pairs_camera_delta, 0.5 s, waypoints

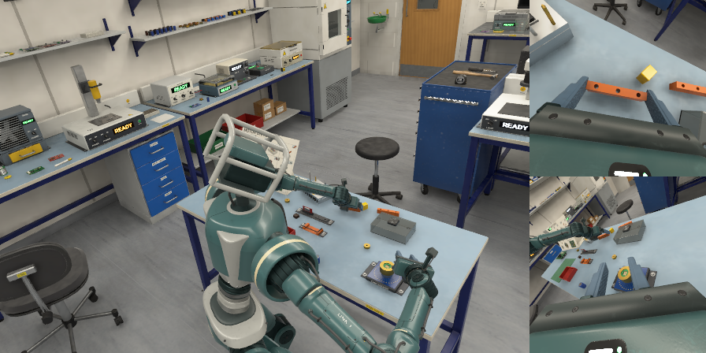R 471 269 1257, 11 -21 97, 96 28 -5, 36. L 412 143 1804, 40 31 86, 87 15 -46, 99. Base. Camera 1883, -12 -86 -50

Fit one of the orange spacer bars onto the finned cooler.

R: position x=+0 y=+0 z=+0 rotation rx=+0.0 ry=-0.1 rz=+0.0 | L: position x=-126 y=-55 z=-92 rotation rx=+0.9 ry=+5.4 rz=+2.9 grip=-5 | base forward=+0 left=+0 turn_left=+0.0
